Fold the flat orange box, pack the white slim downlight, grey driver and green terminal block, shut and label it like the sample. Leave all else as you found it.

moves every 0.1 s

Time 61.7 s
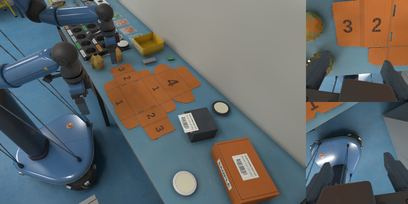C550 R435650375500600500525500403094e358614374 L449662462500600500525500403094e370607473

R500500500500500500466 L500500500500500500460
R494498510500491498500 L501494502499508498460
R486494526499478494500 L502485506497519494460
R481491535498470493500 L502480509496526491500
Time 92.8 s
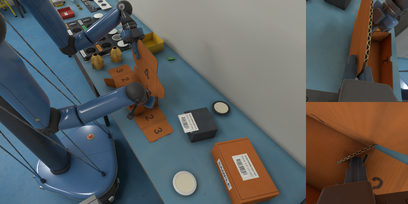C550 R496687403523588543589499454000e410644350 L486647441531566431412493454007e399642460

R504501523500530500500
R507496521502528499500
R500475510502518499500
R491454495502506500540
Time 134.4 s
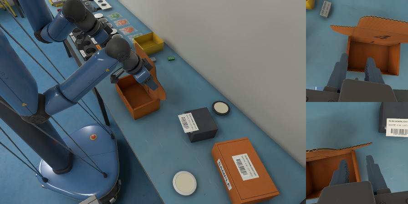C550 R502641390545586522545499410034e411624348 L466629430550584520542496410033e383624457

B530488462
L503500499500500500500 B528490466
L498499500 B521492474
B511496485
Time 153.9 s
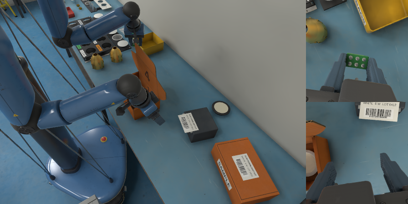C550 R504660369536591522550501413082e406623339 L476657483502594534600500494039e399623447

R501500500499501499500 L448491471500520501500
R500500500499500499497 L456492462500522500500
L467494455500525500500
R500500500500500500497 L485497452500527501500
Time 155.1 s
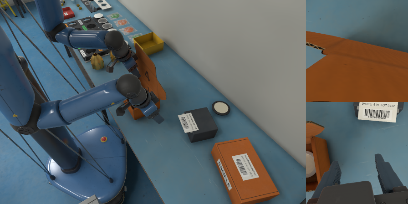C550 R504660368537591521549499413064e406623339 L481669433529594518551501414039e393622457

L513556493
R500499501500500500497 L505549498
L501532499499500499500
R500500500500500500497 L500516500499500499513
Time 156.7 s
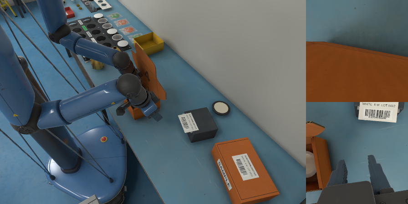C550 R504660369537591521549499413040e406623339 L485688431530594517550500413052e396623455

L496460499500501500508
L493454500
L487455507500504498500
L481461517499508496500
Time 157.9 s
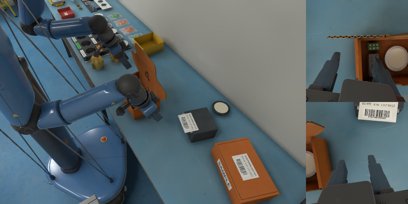C550 R504660369537591521549500413040e406623339 L470658444541591506528493404060e368614458

L500500500
R500500500 L501500500 B499499502
R501500499500501500500 L503500500500501500500 B498498504
R502500497 L505500499 B498497506
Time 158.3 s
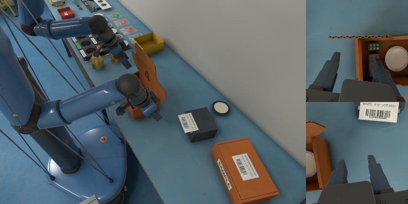C550 R504660369537591521549499413040e406623339 L470658445542591506528493404060e368614457

R502500497500502500500 L506500499500502500500 B497496508
R502500497 L507500499500502500500 B496495510
R502499497500502500500 L509499499500502500500 B495495511
R502499496500503500500 L510499500500503500500 B494494513
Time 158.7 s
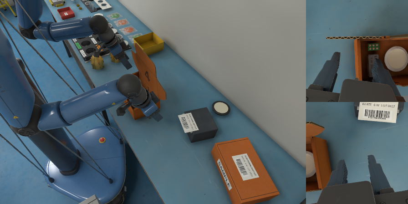C550 R505660369537591521550500413040e407623337 L471658444541591506528493404060e368616453

R503500496500504500500 L511500500500503500500 B493493515
R504500495500504500500 L512500499500503500500 B493492516
R504500494500503500500 L513499499501504500500 B492491518
R504500494500504500500 L515499499500504500500 B491491519
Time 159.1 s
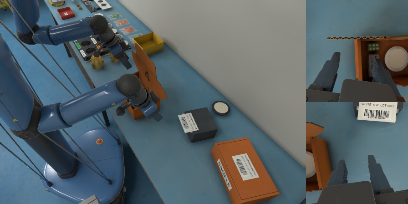C550 R504660368537591520549500413040e408623335 L471658444541591506528494404060e368618446

R504500494500504500500 L515500498500504500500 B491491520
R504499494500504500500 L516500498500504500500 B491490521
R505499494500505500500 L517500499500505500500 B491489522
R505500494500505500500 L517500499500505500500 B490489523
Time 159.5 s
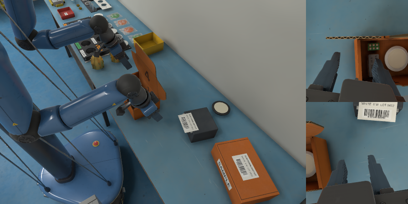C550 R504660368537591520549500413040e408623331 L471658444541591506528494404060e368621439

R505500493500505500500 L518500499500504500500 B490489523
R505500493500505500500 L518499499500504500500 B490489523
R505500493500504500500 L517499498500505500500 B490489523
R505500494500504500500 L518500498500505499500 B490489524
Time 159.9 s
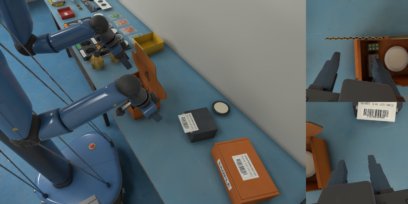C550 R504660368537591521549500413040e410623328 L471658444541591506528494404060e369622432

R505499494500505500500 L518500499500505499500 B490489524
R505499494500505500500 L517499499500505500500 B490489523
R505500493500505500500 L517500499500504500500 B490489522
R505500493500505500500 L517499499500504500500 B491489521
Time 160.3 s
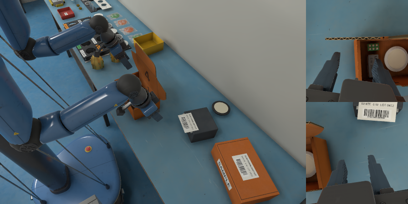C550 R504660368537591520549500413040e411623324 L471658444542591506528494404060e370623426

R505500494500504500500 L516499499500504500500 B491490521
R504500495500504500500 L515500499500504500500 B491491520
R504500495500504500500 L514500499500504500500 B492491519
R503500495500503500500 L512500499500504500500 B493491517
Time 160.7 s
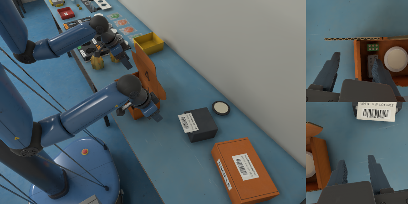C550 R505660368537591521548500413040e413623321 L471658444542591506528494404060e371624422

R503500496500503500500 L511500499500503500500 B493492516
R503500496500503500500 L511500499500503500500 B493493515
R503499496500503500500 L510499499500503500500 B494494513
R503499497 L508499500500502500500 B495495511
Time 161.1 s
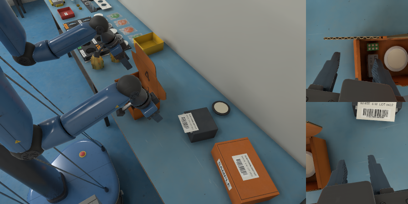C550 R504660368537591521548500413040e414624319 L471658443542591506527494404060e372624418

R502500498500502500500 L507500500500502500500 B496496509
R501500499 L505500500 B497497507
R501500499 L504500500500501500500 B498498505
L503500500 B499498504
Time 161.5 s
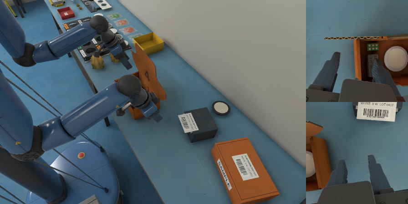C550 R504660368537591521549500413040e414624318 L471658444541591506528494404060e372624417

R501500500500501500500
hold
hold
R499499500
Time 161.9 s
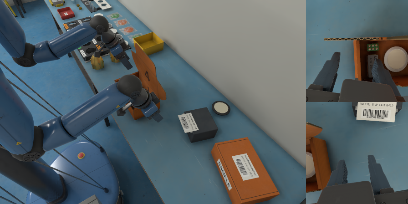C550 R505660368537591521548500413040e415624318 L471658444541591506528494404060e373624417

hold
hold
hold
R500499500 L500499500
Re501505501 Le501505500
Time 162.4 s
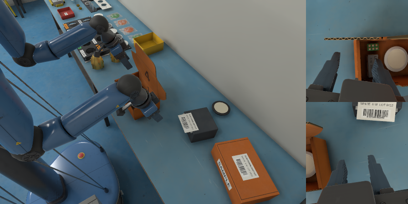C550 R505660368537591521548500413040e414624318 L471658444542591506528494404060e373624417

Re502510501 Le503510501
R500500500e503512502 L500500500e503512501
Re503510501 Le503510501
hold
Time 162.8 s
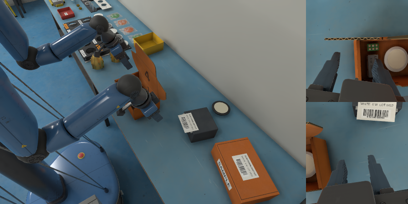C550 R505660368537591521548500413040e415628319 L471658444542591506528494404060e374628417

hold
hold
hold
R496495508504487499496 L490500515498512495500
R493489516507474498500 L482499529497524490500
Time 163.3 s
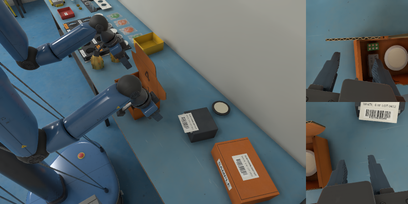C550 R504659369535590526555502417040e415628319 L470658446544590502520492402060e372628417

R493486519508469497500 L480497533497528487500
R494485520509469497500 L482496530497528487500
R496485520509469498500 L486496524497529487500
R499485520509469498500 L491496518497529487500
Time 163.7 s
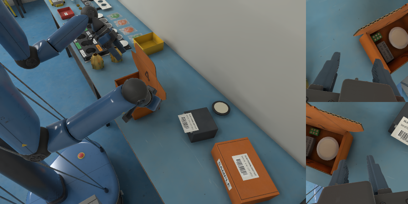C550 R501652378520584551587508452036e419628321 L462656459557579475475487404060e372628420

R500484520509469497500 L497496512497529488500
R501483521508469497500 L504495508497529489500
R502482521508469498500 L518494509496528488500
R504481520508470498500 L531494512496528488500
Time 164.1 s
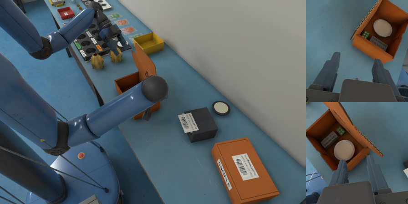C550 R501645387495576565600507499036e433628325 L464654464553566446435491425060e383625434

R508483518508473498500 L538494512497524490500
R511485515507476498500 L541495511498520491500
R510489517506479498500 L540498502499515493500
R508496528505481498500 L539502482500508496500
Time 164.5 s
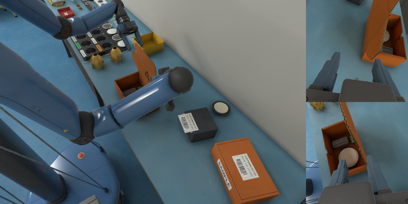C550 R506639395472569567593502536036e450623331 L482652468542556428414499449060e402613452

R502506535504485499500 L531506472500502499500
R493517532502493500500 L516505481
R489520523500499500464
R492512511
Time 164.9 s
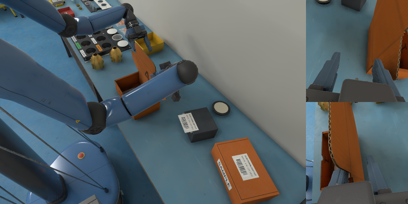C550 R504644408463567565587500549036e455620337 L491654460540556427413500451060e407611450

L498500500500500500500
hold
hold
hold
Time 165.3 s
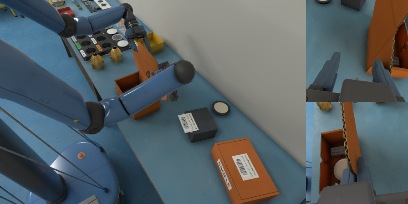C550 R504645409464567565587500549007e454621337 L490654460540556427413500451060e407611450

hold
hold
hold
hold
hold
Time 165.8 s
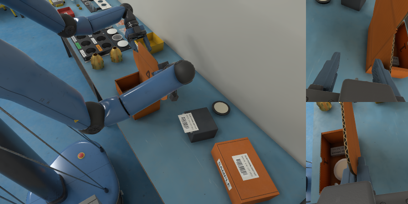C550 R504645409464567565587500549007e454621337 L490654460540556427413500451060e407611450

R500502500 L487500494
R500504500 L474501486
L475502477
L483501470
